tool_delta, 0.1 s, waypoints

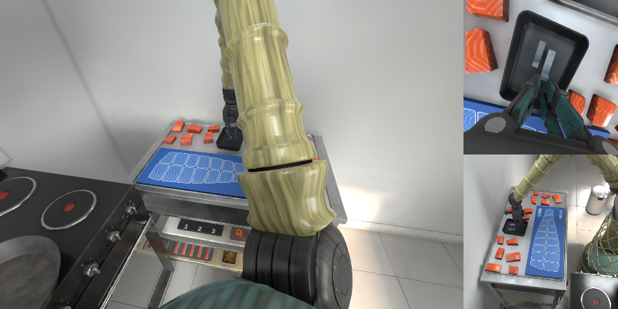R 3 554 809, 1 100 0, 98 -1 -18, 13. Base. Head -59 40. Camera 624, 0 65 76, 100 0 0

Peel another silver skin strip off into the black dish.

R504500530500500500497 B500500500 E502500
